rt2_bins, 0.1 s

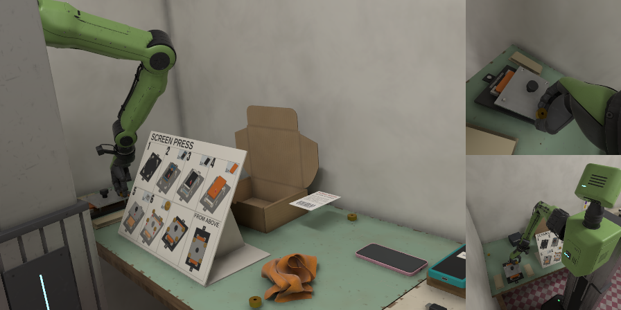R 217 -464 52, -10 3 -100, 94 -33 -10, 23, tips 15 28 124, 24 65 126, 7 65 125, -10 40 66. Base. Camera -1057 348 528, 67 -70 -26, -74 -67 -10

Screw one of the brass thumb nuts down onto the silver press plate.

0 128 128 128 128 127 134 208 128 128 128 128 128 128 128 128 128 128 128 128 128 128 128
